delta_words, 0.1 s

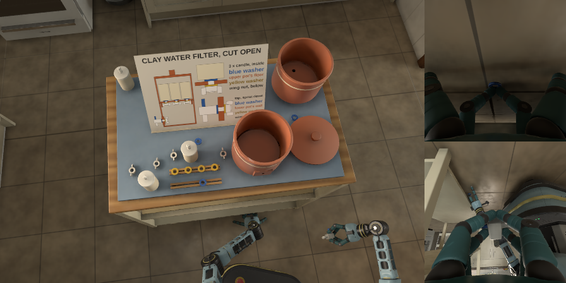R 579 1615 63, -68 72 -12, 15 -3 -99, 0, tips 19 -5 130, 19 8 131, -19 18 131, -19 -18 131. L 212 1930 184, -5 90 44, -100 0 -10, 112, tips 18 92 115, 19 -93 114, -19 -6 130, -19 9 131. Base. Camera 1941, 0 95 32, 100 0 0

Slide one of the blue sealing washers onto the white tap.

R right 0t500503499i500496498m500494498r500505499 L left 1 down 2 near 2 tipaway 0t500500500i500500500m500502499r500501500 B500500500
